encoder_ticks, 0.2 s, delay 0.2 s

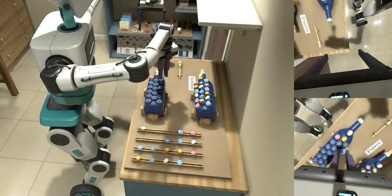R joints 98 3 -92 72 -82 91 -51, 482 35 177, 0 0 -100, 87 50 0, 22. L joints 129 66 -116 99 106 -98 114, 431 383 253, 0 0 -100, -99 12 0, 128. Torso joints 341. Base. Camera 385 -976 988, 1 72 -69, 100 -1 0
3164,2084,1002,2871,1118,3085,1469,22,3516,2800,725,3178,3257,938,3342,128,341,0,0,2048

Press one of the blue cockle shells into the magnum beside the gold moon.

3152,2064,995,2851,1106,3070,1467,0,3516,2800,726,3177,3257,939,3341,128,341,0,0,2048
